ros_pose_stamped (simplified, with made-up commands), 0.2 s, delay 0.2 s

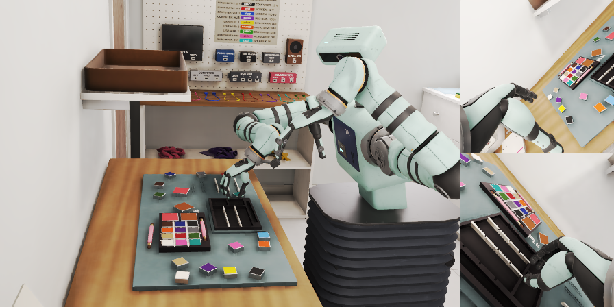R 485 65 61, 2 0 -100, 100 3 2, 19, tips 13 23 105, 18 55 105, 3 55 106. L 401 401 300, 0 0 -100, -100 0 0, 81, tips 13 10 103, 18 -89 104, 3 -90 105. Base. Camera 712 1386 626, -15 -94 -31, -99 14 5
right_pose: {position: {x: 0.4853, y: 0.0653, z: 0.0608}, orientation: {x: 0.696, y: 0.718, z: 0.007, w: 0.009}}
right_gripper: {position: 0.0194}
right_thumb: {thumb_x: 0.0126, thumb_y: 0.0229, thumb_z: 0.1046}
right_index: {index_x: 0.0182, index_y: 0.0546, index_z: 0.1052}
right_middle: {middle_x: 0.0031, middle_y: 0.0551, middle_z: 0.1056}
left_pose: {position: {x: 0.4014, y: 0.4010, z: 0.2996}, orientation: {x: 0.707, y: -0.708, z: 0.000, w: 0.001}}
left_gripper: {position: 0.0806}
left_thumb: {thumb_x: 0.0127, thumb_y: 0.0103, thumb_z: 0.1033}
left_index: {index_x: 0.0178, index_y: -0.0890, index_z: 0.1043}
left_middle: {middle_x: 0.0035, middle_y: -0.0895, middle_z: 0.1053}
base: {forward: 0.0000, left: 0.0000, turn_left: 0.000}

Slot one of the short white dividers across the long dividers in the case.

right_pose: {position: {x: 0.4830, y: -0.0579, z: 0.0597}, orientation: {x: 0.706, y: 0.708, z: 0.001, w: 0.003}}
right_thumb: {thumb_x: 0.0125, thumb_y: 0.0230, thumb_z: 0.1046}
right_middle: {middle_x: 0.0031, middle_y: 0.0552, middle_z: 0.1055}
left_pose: {position: {x: 0.4014, y: 0.4004, z: 0.2999}, orientation: {x: 0.707, y: -0.707, z: 0.000, w: 0.000}}
